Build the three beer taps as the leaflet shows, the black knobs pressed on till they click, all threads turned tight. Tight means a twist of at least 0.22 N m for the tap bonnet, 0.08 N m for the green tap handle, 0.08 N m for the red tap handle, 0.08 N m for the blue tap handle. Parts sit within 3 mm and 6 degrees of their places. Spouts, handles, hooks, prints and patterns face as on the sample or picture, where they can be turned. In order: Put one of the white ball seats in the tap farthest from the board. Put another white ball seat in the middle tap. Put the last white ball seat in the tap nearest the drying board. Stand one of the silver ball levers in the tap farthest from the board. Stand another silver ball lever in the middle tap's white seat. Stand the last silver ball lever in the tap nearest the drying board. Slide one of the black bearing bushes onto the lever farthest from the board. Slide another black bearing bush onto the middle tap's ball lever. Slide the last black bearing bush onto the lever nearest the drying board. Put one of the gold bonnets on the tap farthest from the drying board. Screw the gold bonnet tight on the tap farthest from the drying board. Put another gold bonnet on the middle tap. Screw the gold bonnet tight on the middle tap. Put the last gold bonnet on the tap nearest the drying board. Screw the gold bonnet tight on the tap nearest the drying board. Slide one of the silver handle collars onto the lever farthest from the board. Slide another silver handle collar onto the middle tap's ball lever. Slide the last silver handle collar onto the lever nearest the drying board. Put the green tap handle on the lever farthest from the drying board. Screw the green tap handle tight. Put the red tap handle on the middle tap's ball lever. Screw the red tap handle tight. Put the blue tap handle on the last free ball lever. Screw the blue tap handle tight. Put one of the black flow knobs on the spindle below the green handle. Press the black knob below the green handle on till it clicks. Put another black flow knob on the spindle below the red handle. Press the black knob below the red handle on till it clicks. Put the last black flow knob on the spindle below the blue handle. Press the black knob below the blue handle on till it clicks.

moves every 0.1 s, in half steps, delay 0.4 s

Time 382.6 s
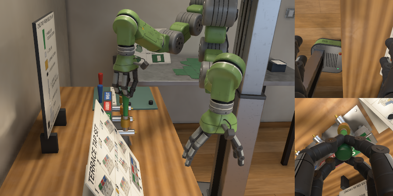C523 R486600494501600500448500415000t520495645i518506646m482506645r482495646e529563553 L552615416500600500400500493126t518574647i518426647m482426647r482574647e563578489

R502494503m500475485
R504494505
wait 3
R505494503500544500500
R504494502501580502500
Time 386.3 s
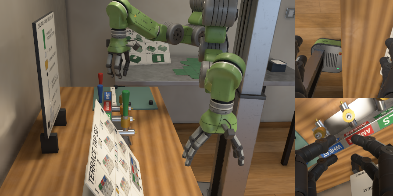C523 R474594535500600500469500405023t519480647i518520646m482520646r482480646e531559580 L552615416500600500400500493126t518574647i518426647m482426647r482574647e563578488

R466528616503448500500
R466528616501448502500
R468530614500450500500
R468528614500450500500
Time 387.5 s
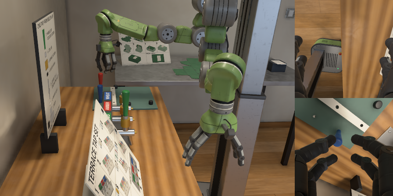C523 R452614610501600499576499435023t519480647i518520646m482520646r482480646e527563613 L552615416500600500400500493126t518574647i518426647m482426647r482574647e563578488

R467526610501452502500
R473524595502458503500
R480524575501466504500
R489524544500480503500
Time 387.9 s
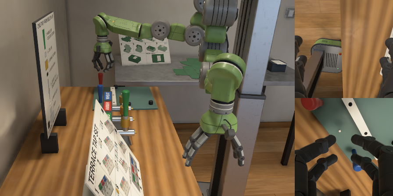C523 R444621635501600499595499469023t519480647i518520646m482520646r482480646e520560623 L552615416500600500400500493126t518574647i518426647m482426647r482574647e563578488

R495522519501492502500
R500514503
R502504499501498502500
R502500499
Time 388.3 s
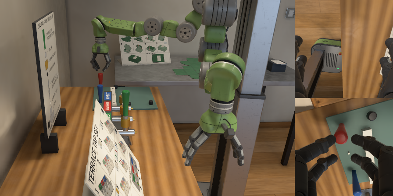C523 R439628652501600499600499494023t519480647i518520646m482520646r482480646e513559631 L552615417500600500400500493126t518574647i518426647m482426647r482574647e563578488

hold
hold
hold
R502500499
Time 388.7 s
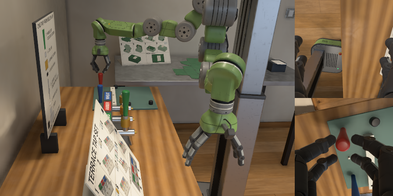C523 R439629652500600500600500495023t519480647i518520646m482520646r482480646e513560631 L552615417500600500400500493126t518574647i518426647m482426647r482574647e563578488

R500502497
hold
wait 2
R501512502e497510500
R501524502
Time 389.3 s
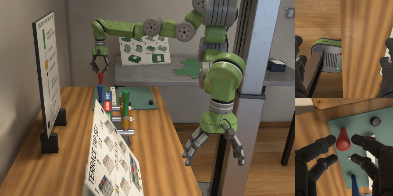C523 R439630652500600500600500495023t519480647i518520646m482520646r482480646e513560631 L552615416500600500400500493126t518574647i518426647m482426647r482574647e563578488

R501530502
R501526502
R503516500
hold
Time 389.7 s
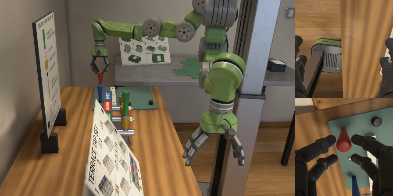C523 R439632652500600500600500495023t519480647i518520646m482520646r482480646e513562631 L552615417500600500400500493126t518574647i518426647m482426647r482574647e563578488

hold
hold
Rt500503500i500498500m500498500r500502500
Rt500505500i500496500m500495500r500504500
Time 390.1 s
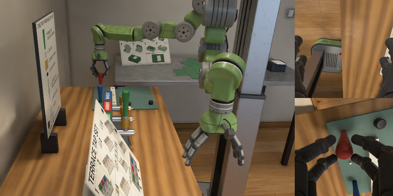C523 R439636652500600500600500495023t519480647i518520646m482520646r482480646e512563631 L552615416500600500400500493126t518574647i518426647m482426647r482574647e563578488

Rt500505500i500496500r500504500
Rt500505500i500495500m500495500r500504500
Rt500505500i500495500m500495500r500504500
Rt500505500i500495500m500495500r500504500
Rt500505500i500495500m500495500r500504500
Rt500505500i500495500m500495500r500504500
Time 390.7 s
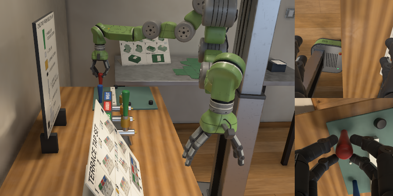C523 R438636652500600500600500495014t519486647i518516646m482515646r482484646e512563631 L552615417500600500400500493126t518574647i518426647m482426647r482574647e563578488

Rt500500499i500498500m500501500r500504500
Ri500501500m500501500r500505501
Rr500505500
Rr500506500
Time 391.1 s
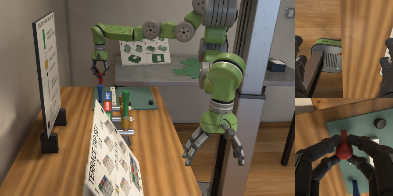C523 R438636652500600500600500495004t519491647i518511647m482510647r482488646e512563631 L552615417500600500400500493126t518574647i518426647m482426647r482574647e563578488

Rt500504499i500492497m500493497r500506497
Rt500510495i500482492m500483492r500515491
Rt500516492i500474486m500474486r500523485
Rt500516492i500474486m500476487r500524486
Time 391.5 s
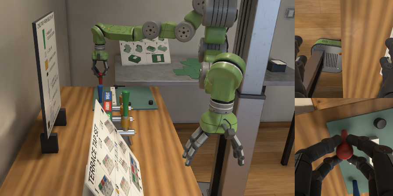C523 R438636652500600500600500495006t519490646i518512647m482512647r482492647e512563631 L552615417500600500400500493126t518574647i518426647m482426647r482574647e563578488

Ri500477487r500523487
R503496500
R503492500e500504500
R501480502e500506500
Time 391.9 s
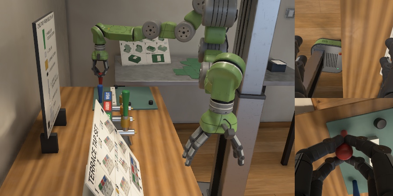C523 R438636652500600500600500495000t519495644i518507645m482506644r482495645e512563631 L552615417500600500400500493126t518574647i518426647m482426647r482574647e563578488

R502470503
R503466500
R503470500
R503482500
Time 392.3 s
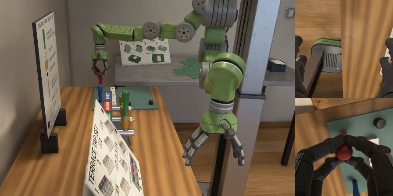C523 R438634652500600500600500495000t520495644i518507645m482506644r482495645e513564631 L552615417500600500400500493126t518574647i518426647m482426647r482574647e563578488

hold
hold
hold
R505490493500498500500
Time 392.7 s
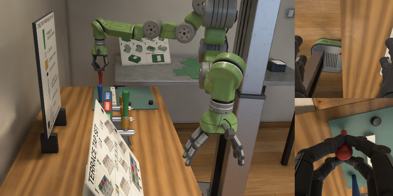C523 R439629652500600500600500495000t520495644i518507645m482506644r482495645e513562631 L552615417500600500400500493126t518574647i518426647m482426647r482574647e563578488

R510480484500492500500
R520474461500478500500e519508480
R532470437500464500500e532512467
R541466417500454500500
R547464402499446498500
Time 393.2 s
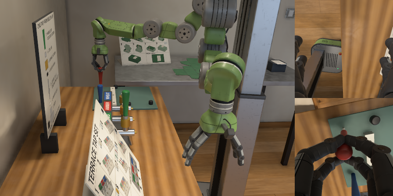C523 R439627650500600500600500498000t520495644i518507645m482506644r482495645e514562630 L552615417500600500400500493126t518574647i518426647m482426647r482574647e563578488

R551466393499440498500
R550468392499440498500
R548470393500440497500e542498459
R548468393499440498500e533508461
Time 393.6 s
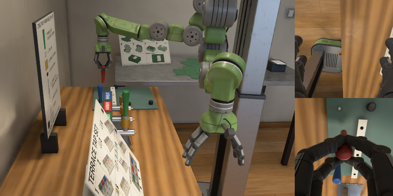C523 R447620633499600500595500531000t520495644i518507645m482506644r482495645e524563621 L552615416500600500400500493126t518574647i518426647m482426647r482574647e563578488

R545468393499438498500e527514463 Le500498500
R541468391499438498500
R537468389499438498500
R536468387499438498500
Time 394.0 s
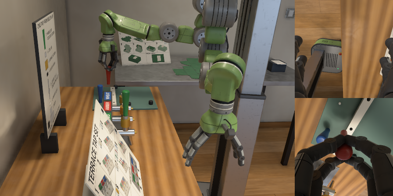C523 R457613609499600500572500570000t520495644i518507645m482506644r482495645e534564612 L552615416500600500400500493126t518574647i518426647m482426647r482574647e563578488

R533468387499438498500
R528468386499438498500
R523468387499438498500
R520466387497438500500
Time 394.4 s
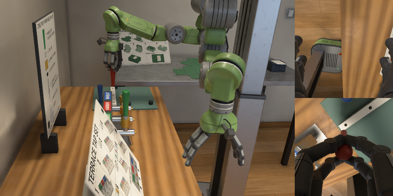C523 R466606584499600501532500595000t520495644i518507645m482506644r482495645e538562604 L552615416500600500400500493126t518574647i518426647m482426647r482574647e563578488

R518466387497438500500
R515468386497438500500
R516468385498436501500
R520470387498436501500
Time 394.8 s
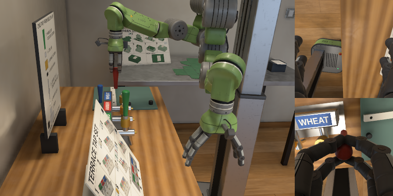C523 R471598556500600501479499598000t520495644i518507645m482506644r482495645e536555594 L552615416500600500400500493126t518574647i518426647m482426647r482574647e563578488

R527478402497440500500
R533486423497446500500
R541500458498458501500
R544510491498472501500
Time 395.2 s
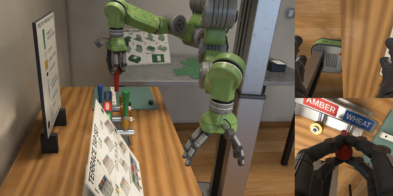C523 R475592530500600501436499577000t520495644i518507645m482506644r482495645e532547581 L552615416500600500400500493126t518574647i518426647m482426647r482574647e563578488

R537514511497486500500
R525512519
R513508513
R504502505
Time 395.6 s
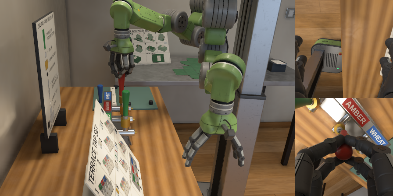C523 R482592522500600501418499557000t520495644i518507645m482506644r482495645e536545576 L552615416500600500400500493126t518574647i518426647m482426647r482574647e563578489

hold
hold
R495498494
R492500486
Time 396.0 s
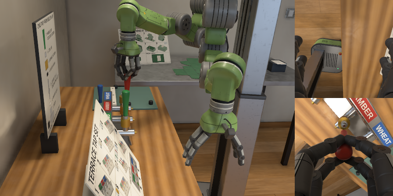C523 R485594524500600500417500555000t520495644i518507645m482506644r482495645e538547578 L552615416500600500400500493126t518574647i518426647m482426647r482574647e563578488

R492506486e486512483 Le499498498
R495512491e490520487 Le499496498
R499510498e495516494 Le499496498
R501504502
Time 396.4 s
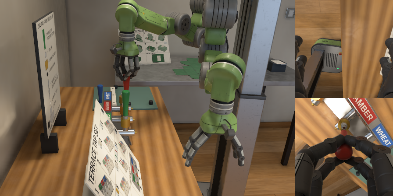C523 R484594522500600500417500555000t520495644i518507645m482506644r482495645e537547577 L552615416500600500400500493126t518574647i518426647m482426647r482574647e563578488

R502502503
R504502502
R504504502
R502506503
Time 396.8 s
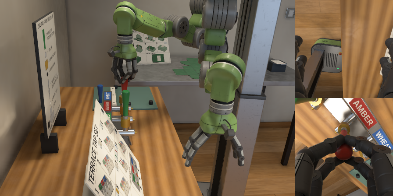C523 R483596521500600500417500555000t520495644i518507645m482506644r482495645e535550575 L552615416500600500400500493126t518574647i518426647m482426647r482574647e563577489

R502506503
R502508503
R501506502
R501502502
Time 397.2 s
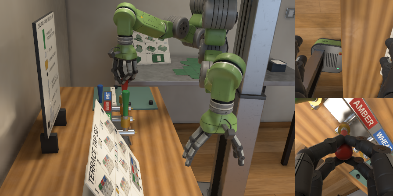C523 R483598521500600500417500555000t520495644i518507645m482506644r482495645e536551575 L552615416500600500400500493126t518574647i518426647m482426647r482574647e563577489

hold
hold
R501502502500544500500
R501502502500590500500
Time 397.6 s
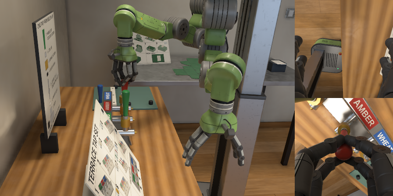C523 R483599521500600500417500555000t520496644i518507645m482506644r482495645e536552576 L552615417500600500400500493126t518574647i518426647m482426647r482574647e563577489

R501502502500606500500
R501502502500606500500
R501502502500608500500
R501502502500608500500
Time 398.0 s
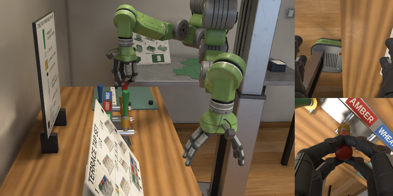C523 R483599521500600500447500585000t520496644i518507645m482506644r482495645e535554575 L552615416500600500400500493126t518574647i518426647m482426647r482574647e563577489

R501502502502608499500e499504496
R501502502502608499500
R501502502500608500500e499502496
R501502502500606500500e502496499 Le499508496
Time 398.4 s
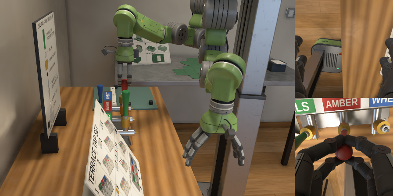C523 R483599521500600499515501599000t520496644i518507645m482506644r482495645e535559574 L552615416500600500400500493126t518574647i518426647m482426647r482574647e563577489

R501502502500606500500
R501500502500606500500e499504496
R501500502500606500500e500498497
R501502502500606500500e500498497
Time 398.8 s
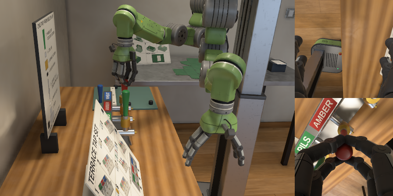C523 R483599521500600500587500549000t520496644i518507645m482506644r482495645e534558574 L552615416500600500400500493126t518574647i518426647m482426647r482574647e563578488

R501500502500606500500e498502497
R501500502500606500500e498502497
R501500502500606500500e498500497
R501500502500608500500e498500497
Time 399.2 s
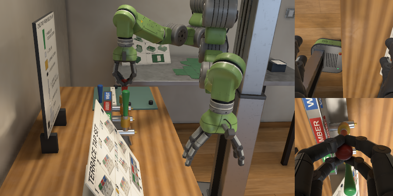C523 R483599521500600500598500480000t520496644i518507645m482506644r482495645e534558574 L552615416500600500400500493126t518574647i518426647m482426647r482574647e563578488

R501500502500608500500e499500498
R503500500500606500500e499500498
R503500500500606500500e499500498
R501500502500606500500e499500498
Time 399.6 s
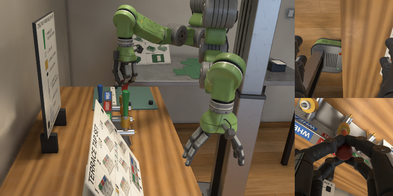C523 R483599521500600500553500415000t520496644i518507645m482506644r482495645e534559574 L552615416500600500400500493126t518574647i518426647m482426647r482574647e563578488

R501500502500606500500e499500498
R503500500500606500500e500500500
R503500500500606500500e500502500
R503500500498606501500
